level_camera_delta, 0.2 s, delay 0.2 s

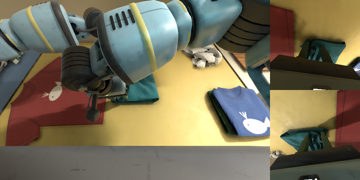R -60 353 188, 24 95 20, -97 25 -1, 39. L -63 354 318, 25 96 -8, 97 -25 5, 39. Base. Head 0 58. Camera 394, 0 85 53, 100 0 0

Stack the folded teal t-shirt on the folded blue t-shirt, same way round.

R484484500500498510511 L485485499500500510511
